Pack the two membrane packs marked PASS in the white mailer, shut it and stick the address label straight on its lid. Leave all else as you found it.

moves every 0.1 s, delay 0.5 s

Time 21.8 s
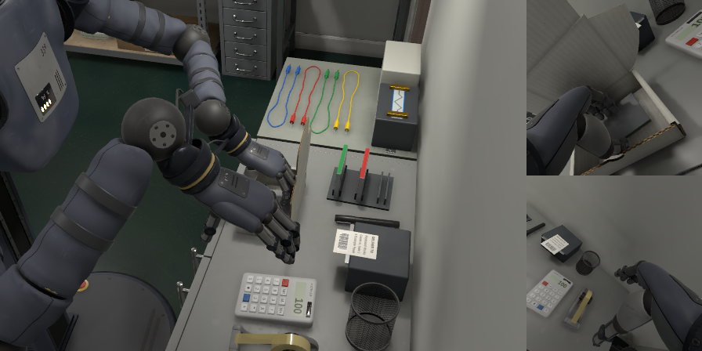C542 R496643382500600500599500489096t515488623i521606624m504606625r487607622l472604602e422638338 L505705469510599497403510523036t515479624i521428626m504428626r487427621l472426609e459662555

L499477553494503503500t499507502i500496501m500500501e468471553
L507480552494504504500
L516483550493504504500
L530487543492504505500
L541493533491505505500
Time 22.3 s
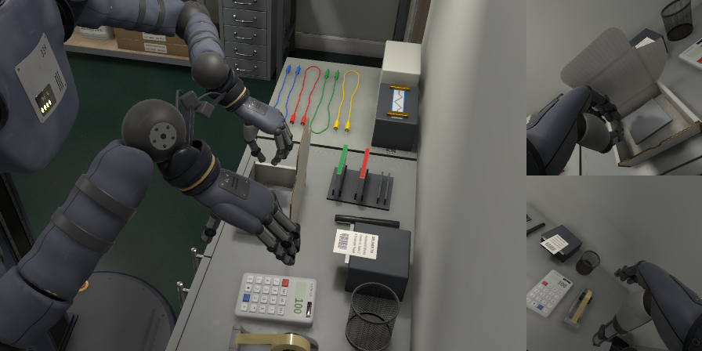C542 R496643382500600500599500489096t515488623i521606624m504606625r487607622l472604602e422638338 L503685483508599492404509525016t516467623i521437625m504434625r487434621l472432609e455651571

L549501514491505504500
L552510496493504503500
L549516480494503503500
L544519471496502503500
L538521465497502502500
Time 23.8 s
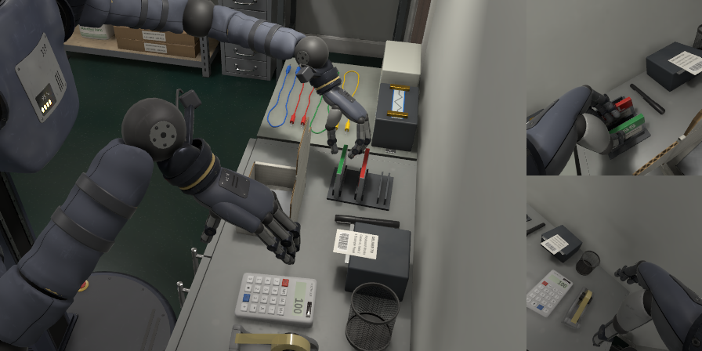C542 R496643382500600500599500489096t515488623i521606624m504606625r487607622l472604602e422638338 L546692489490594467407504537023t515472624i521434625m504434625r487434621l472432609e463649562

L499517499500500499500
L500509500
hold
L500500500
hold
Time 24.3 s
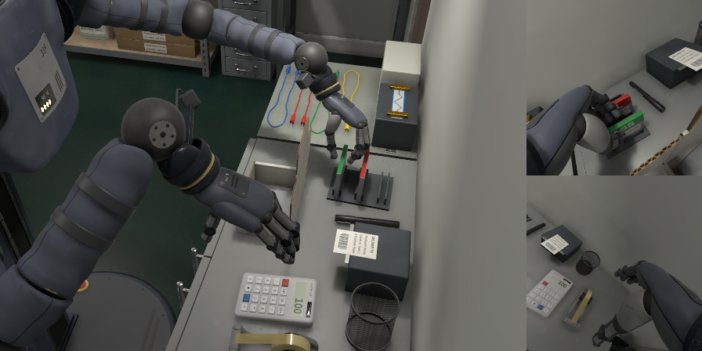C542 R496643382500600500599500489096t515488623i521606624m504606625r487607622l472604602e422638338 L546698489491594467407504537023t515472624i521434625m504434625r487434621l472432609e463651561

Lt500496500i500503500m500504500r500504500l500504500
Lm500505500l500505500
Lt500496500i500504500m500505500r500504500l500505500
Lt500497500i500504500m500505500r500504500l500505500
Lt500497500i500504500m500505500r500504500l500505500
Lt500497500i500504500m500505500r500504500l500505500
Lt500497500i500504500m500505500r500505500l501505500
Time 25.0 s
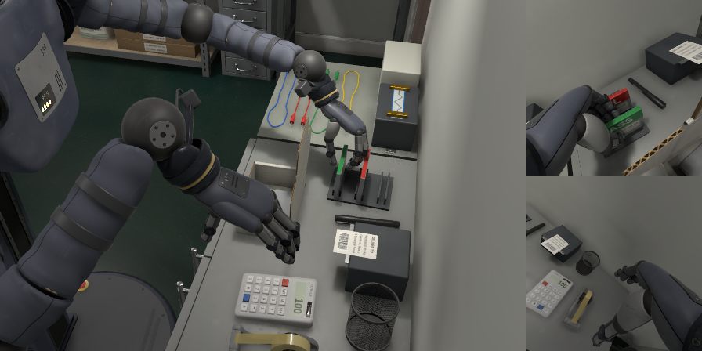C542 R496643382500600500599500489096t515488623i521606624m504606625r487607622l472604602e422638338 L546700489492594467407505537017t515469624i521436625m504437625r487437621l472435609e462653560

Lt500496500i500504500m500505500r500505500l501505500
Lt500501500m500500499r500505500l500505500
Lt501496499i500501500m500501499r500504500l500502500
Lt501491497i500502499m500502498
Lt501487496i500504498m500503499
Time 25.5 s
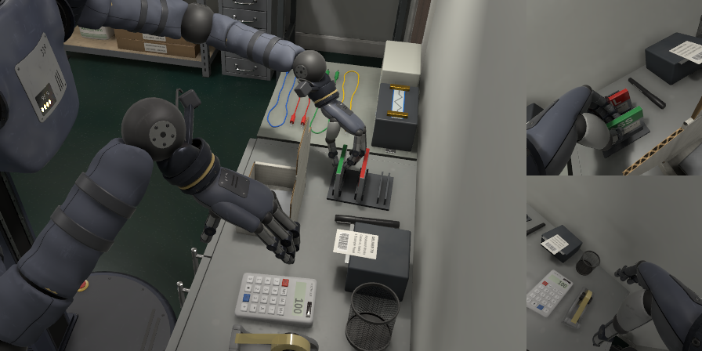C542 R496643382500600500599500489096t515488623i521606624m504606625r487607622l472604602e422638338 L546700488492594467407505537008t515466624i521441625m504444626r487443621l472443609e462653560

L499499500r501502499
L499493500i500505498m500504499r501503499l500501500
L500486500
L500481501
L500480500
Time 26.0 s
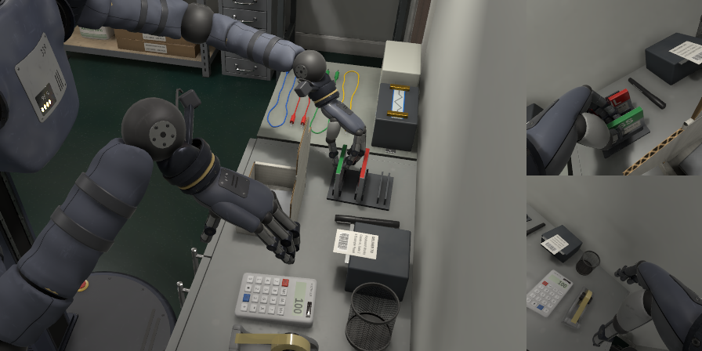C542 R496643382500600500599500489096t515488623i521606624m504606625r487607622l472604602e422638338 L546700489492594467407505537006t515465624i521443625m504444625r487447622l472446609e462653560

L500479500
L500476500
L500469500
L500463500
L499469500
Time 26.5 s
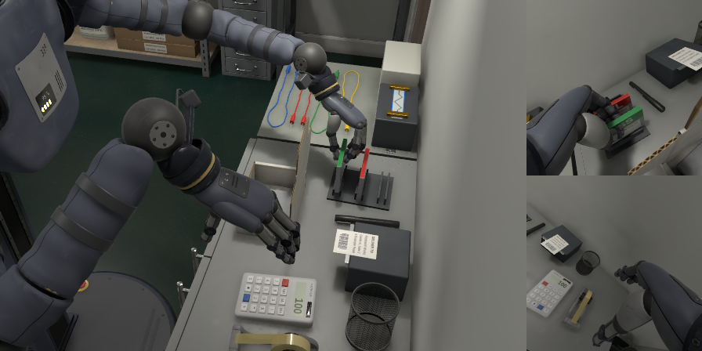C542 R496643382500600500599500489096t515488623i521606624m504606625r487607622l472604602e422638338 L546693489492594467407505537005t516464624i521442625m504445626r488448622l472447609e463650562

L499478500
L500489500
hold
hold
hold
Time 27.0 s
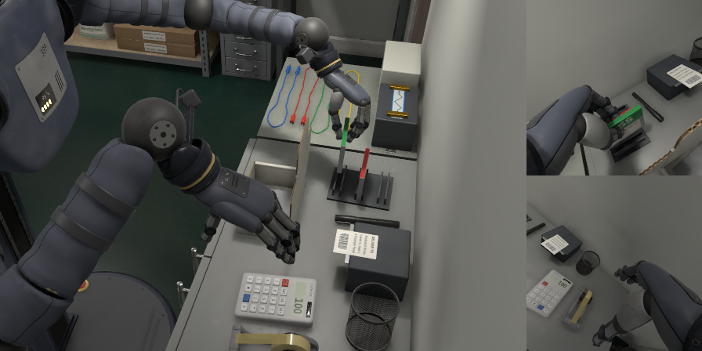C542 R496643382500600500599500489096t515488623i521606624m504606625r487607622l472604602e422638338 L546679489492594467407505537005t516464624i521442625m504445626r488448622l472447609e464645563

R503504505504500499500t500508501i500492501m500492500r500492500l500494503 L499488496500500499500e502492501
R507510511509501498500t500512501i500488501m500488500r500488500l500491505 L498475491500500497500t499489496
R511515515513501498500t500512501i500486501m500488500r500488500 L495461486499500495500
R513517517516501498500t500512500i500489500m500488500r500488500l501494503 L489454482499499494500
R514518519517502497500t500512500i500489500m500488500r500488500l501491503 L481451481498499494500
R513518520517502497500t500512500i500489500m500488500r500488500l501490502 L474454482498500493500
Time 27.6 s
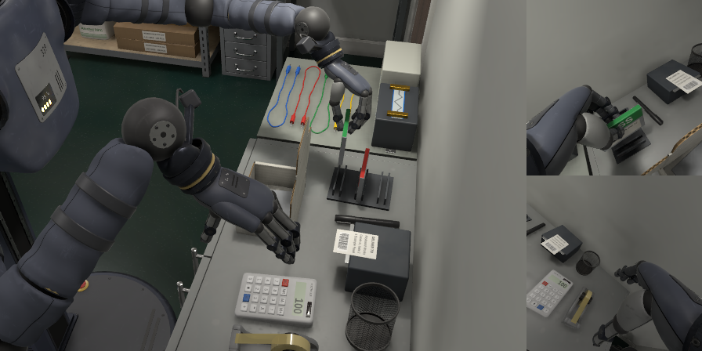C542 R496643382500600500599500489096t515488623i521606624m504606625r487607622l472604602e422638338 L546675489492594467407505537005t516464624i521442625m504445626r488448622l472447609e465643563

R513518520516502497500t500512500i500489500m500488500r500488500l500489501 L466459484498500493500
R513518521516501497500t500511500i500488500m500488500r500488500l500488500 L459465485498499493500
R514518520517501497500t500509500i500495500m500495500r500495500l500489500 L453476485498499492500e492494514
R514519520517502497500t500502500i500495500m500495500r500495500l500495500 L449488486498500491500
R513519519516502497500t500502500m500497500l500497500 L450508488498500490500
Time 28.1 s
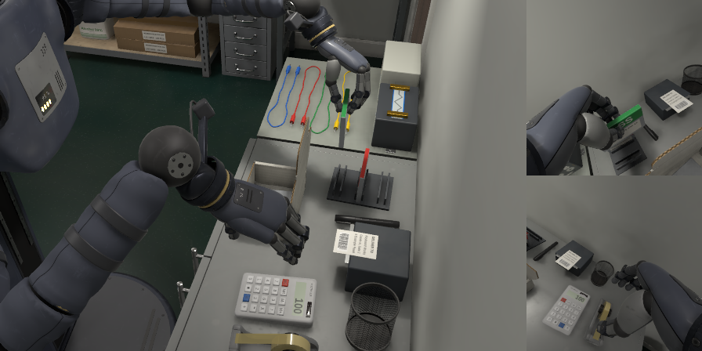C542 R502651391504597524599499487066t515506624i521587626m504588625r488588622l473593608e420645339 L541655481500594465408513536005t516464624i521442625m504445626r488448622l472447609e467637564

R513519520516502497500t500502499i500497499m500498499 L455525490497499490500t498490497r500502499
R514520520517502497500t501512498i500493499m500497499 L466540492497500491500
R514520521517502497500t500502500i500499500m500499500 L478549494497500492500
R514520520516502497500t500506499i500497500m500498500 L488555497498500493500
R514520520516502497500t499495501i500504501m500501501 L495555498498500493500e477533504
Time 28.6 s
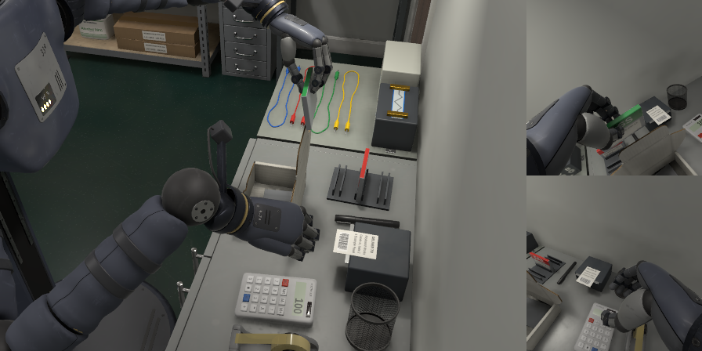C542 R510661404510584554599499484038t515520625i521573626m504573625r488573622l473575609e418659345 L517640472517591462411531534005t516464624i521442625m504445626r488448622l472447609e462635571

R514520520517502497500i500503500 L501555499499499493500e478530502
R513519520516501497500 L504552500499499494500
R511515516513501497500 L504541500499500496500
R508511512509501498500 L503529500499500497500
R503506506 L502514500
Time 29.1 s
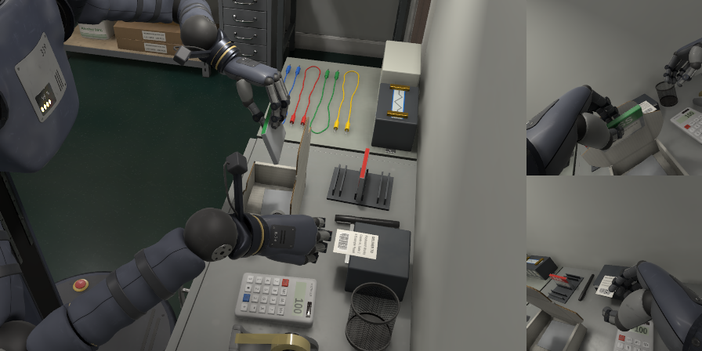C542 R518671415516563576598499480027t515527623i521568625m504570625r488572622l473574609e417671354 L504663469531585458417546531005t515464624i521442625m504445626r487448622l472447609e451653575

R500502502
hold
hold
hold
hold
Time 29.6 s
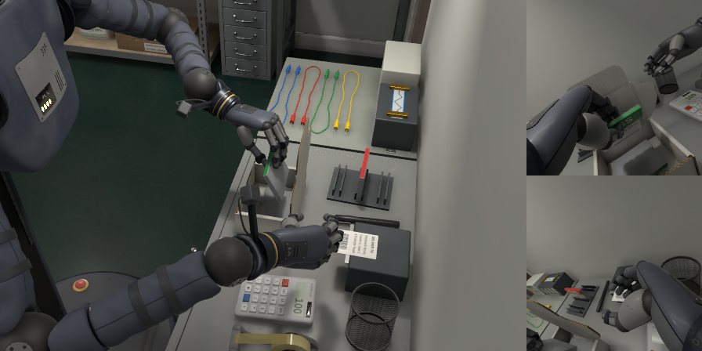C542 R524678424520543588598500478034t515523624i521571625m504571626r488572622l473574609e416679363 L506685468538581456421553530005t515464624i521442625m504445626r487448622l472447609e442664574

L500499500
hold
L500499500
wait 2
L502508500500500497500
L503516500499500495500
L504523499498500494500
L505524499498500493500e486518494
L504521499499500495500
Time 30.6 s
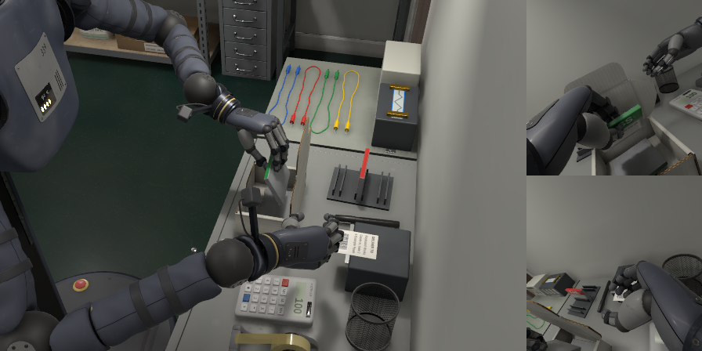C542 R524678424520543588598500478034t515523624i521571625m504571626r488572622l473574609e416679363 L506685468538581456421553530005t515464624i521442625m504445626r487448622l472447609e443663574

L503515499
L503512500
L503510500
L502505500
hold
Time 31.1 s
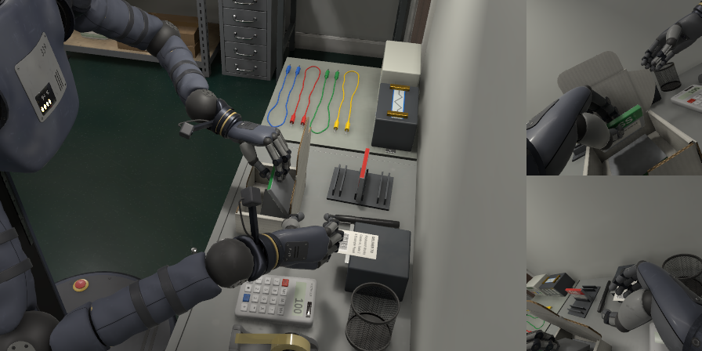C542 R524678424520543588598500478034t515523624i521571625m504571626r488572622l473574609e416679363 L508695468546576454426561528005t515464624i521442625m504445626r487448622l472447609e437671571

L500500500
hold
Lt498492498i500504499
L499499500503497500500t499497500i500502500m500501500r500501500
L499498499505494500500t500501500i500499500m500499500r500499500l500499500
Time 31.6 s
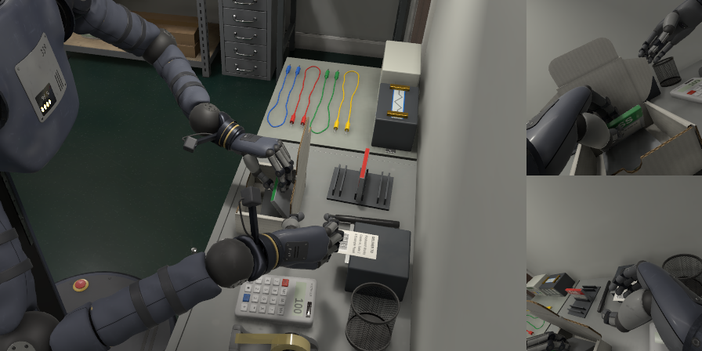C542 R524678424520543588598500478034t515523624i521571625m504571626r488572622l473574609e416679363 L510700468546576454427562528005t515464624i521442625m504445626r487448622l472447609e435674570

L499497498507492501500t500502500i500498500m500498500r500498500l500497500
L499497498507491501500t500503499i500496499m500496499r500496500l500496500
L499497498507491501500t500504500i500495500m500495500r500495500l500495500
L498498498507491501500t500511500i500488500m500485500r500487500l500485500
L499498499508491502500t500518500i500481500m500479500r500476500l499480501
L499498499508491502500i500486500m500484500l500480500
L499500498507492503500i500492500m500491500l500487499
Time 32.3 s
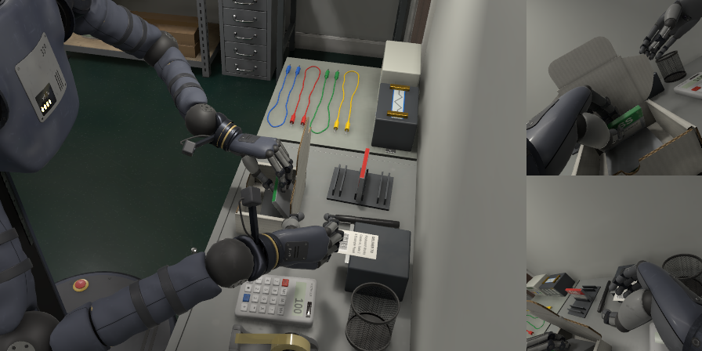C542 R524678424520543588598500478034t515523624i521571625m504571626r488572622l473574609e416679363 L510699468549580465424559526009t515467625i521441625m504444626r487447622l472446609e438675566

L498503499506494506500e509501488
L498506500504497509500
L498508501503499510500
L498509501503500511500
L498509500502500511500
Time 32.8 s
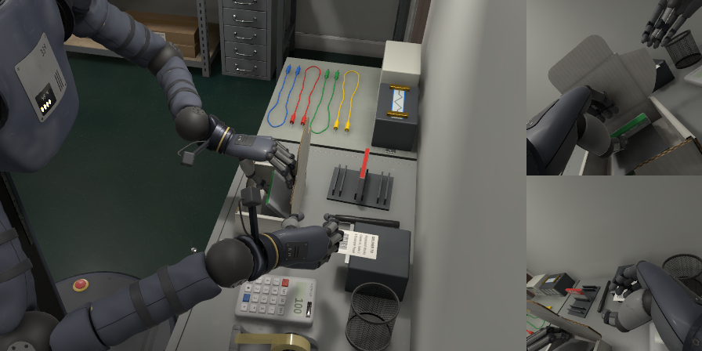C542 R524678424520543588598500478034t515523624i521571625m504571626r488572622l473574609e416679363 L509698468551584484418554521047t515485624i521422625m504422626r487422622l472423610e441679557

L498507500502500511500
L498506500503500511500
L498505501503500512500
L498506501502500512500t500499500
L499505501502500510500
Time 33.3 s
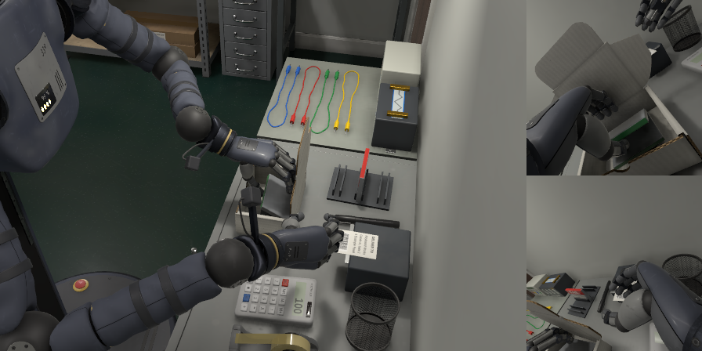C542 R524678424520543588598500478034t515523624i521571625m504571626r488572622l473574609e416679363 L508703468536593492410537521051t515487624i521421625m504421626r487420622l472419609e445677554

L499504500502500508500e508495497
hold
hold
L500501500500500501500
hold
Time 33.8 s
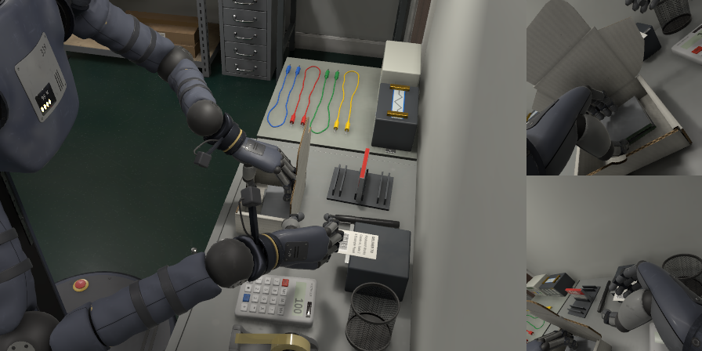C542 R524678424520543588598500478034t515523624i521571625m504571626r488572622l473574609e416679363 L506706469516599496404517522050t515486624i521421625m504421626r487420622l472419609e449676552

L500500500
L500499500t500496500i500504500m500505500r500504500l501506500
R500501501 L500494501t500495500i500505500r500505500l501507500
R500502502 L500490501500500501500t500495500i500505500m500506500r500505500l500506500
R500503503 L502492500500500505500t500496500i500505500m500506500r500505500l500506500
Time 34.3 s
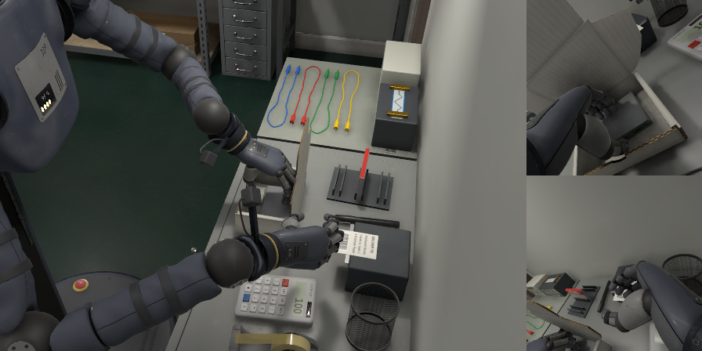C542 R524678424520543588598500478034t515523624i521571625m504571626r488572622l473574609e416679363 L505707469510599498403511522050t515486624i521421625m504421626r487420622l472419609e450675551

R501504503 L503497499500500509500t500496500i500505500m500506500r500505500l500505500
R501505504 L504500499501500511500t500496500i500505500m500506500r500505500l500506500
R501505504 L505501499501500512500t500496500i500505500m500506500r500505500l500505500
R501504504 L504502500501500510500t500496500i500505500m500506500r500505500l500505500
R500504504 L503502500500500508500t500496500i500505500m500506500r500505500l500505500
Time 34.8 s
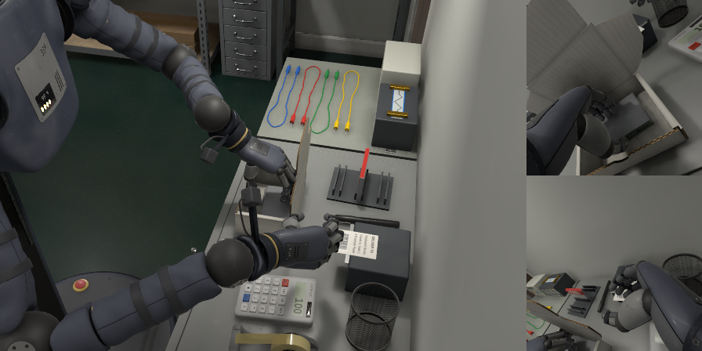C542 R524679425520543588598500478034t515523624i521571625m504571626r488572622l473574609e416679363 L505705469509600498403509522040t515481624i521426625m504427626r487425622l472425609e452674551

R500504504 L502503500500500505500t500496500i500505500m500506500r500506500l500505500
R500503503 L500504500500500503500t500496500i500505500m500506500r500506500l500504500
R500502502 L500506500t500495500i500505500m500506500r500506500l500504500
R500502501 L500505500t500495500i500505500m500506499r500506500l500504500
R500501501 Lt500495500i500505500m500506499r500506500l500504500
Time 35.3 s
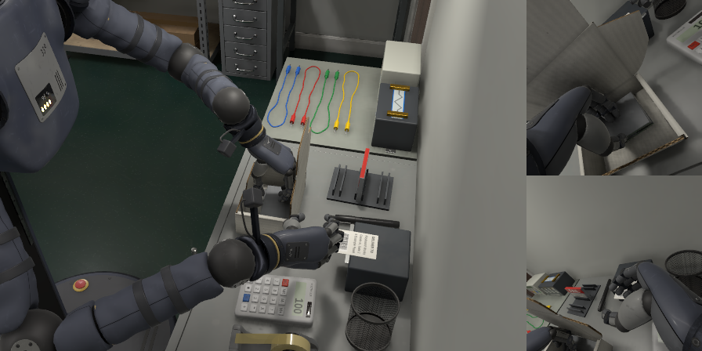C542 R525681427520543588598500478034t515523624i521571625m504571626r488572622l473574609e417680365 L507705468490599499403490522025t515476624i521434625m504436626r487433622l472434609e456671547

R500500501501500500500 L500501500t500495500i500505500m500505500r500506500l500504500
Lt500495500i500505500r500506500l500504500
Lt500495500i500505500l500504500
Lt500495500i500505500
L500501500t500495500
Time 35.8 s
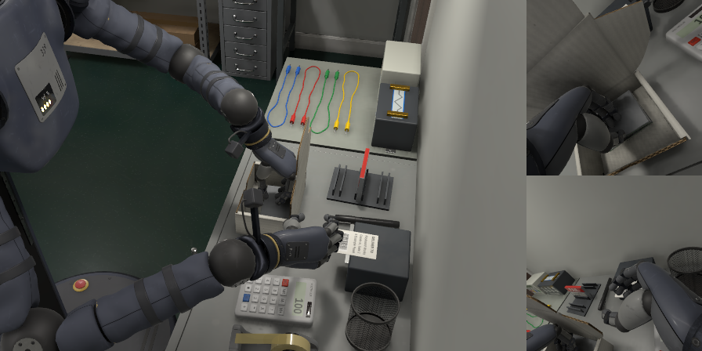C542 R525683428520543588598500478034t515523624i521571625m504571626r488572622l473574609e417681366 L507707468486599499403486522010t515469624i521441625m504446625r487443622l472441609e456672546

L500503500t500495500
L499503500t500495498i499504498m501501499
L499502500t501485494i499509496m501504498
Lt501490497i499506498m500502499
L500502500t501497499i500502499m500501500
